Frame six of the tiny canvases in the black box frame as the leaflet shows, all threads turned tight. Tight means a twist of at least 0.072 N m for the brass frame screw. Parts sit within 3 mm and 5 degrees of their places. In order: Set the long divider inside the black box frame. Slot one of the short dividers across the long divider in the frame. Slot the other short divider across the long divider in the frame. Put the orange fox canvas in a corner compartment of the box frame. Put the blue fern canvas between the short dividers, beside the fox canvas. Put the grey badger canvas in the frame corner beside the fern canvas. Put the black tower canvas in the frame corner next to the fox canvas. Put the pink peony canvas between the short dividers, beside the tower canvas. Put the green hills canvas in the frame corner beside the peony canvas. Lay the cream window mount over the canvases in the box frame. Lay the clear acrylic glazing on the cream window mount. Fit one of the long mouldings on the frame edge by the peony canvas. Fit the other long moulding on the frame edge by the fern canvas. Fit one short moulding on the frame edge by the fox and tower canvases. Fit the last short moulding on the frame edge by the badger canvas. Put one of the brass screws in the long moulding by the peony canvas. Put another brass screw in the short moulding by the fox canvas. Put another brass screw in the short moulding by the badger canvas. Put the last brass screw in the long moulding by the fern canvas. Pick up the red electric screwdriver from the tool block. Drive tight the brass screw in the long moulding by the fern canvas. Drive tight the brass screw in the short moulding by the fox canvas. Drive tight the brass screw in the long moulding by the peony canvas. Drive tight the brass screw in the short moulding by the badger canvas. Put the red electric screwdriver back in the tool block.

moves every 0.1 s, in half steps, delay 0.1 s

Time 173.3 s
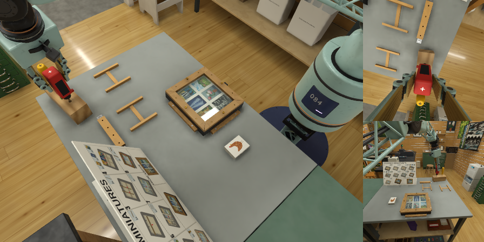C559 R396643374481597517434500425044e527544383

hold
hold
hold
R500500500500500500490
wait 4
R500474500
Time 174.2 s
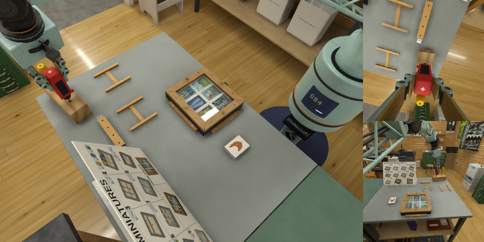C559 R396643374481597517434500425041e527544383

R500446500
R502424500
R502426500
R510428500
R525430501
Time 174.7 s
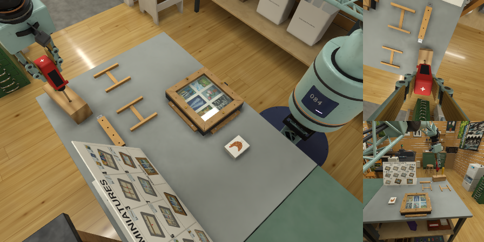C559 R397629374481597517434500425041e528542383

R551456499
R571486498
R590498498
R604498497
R615498498
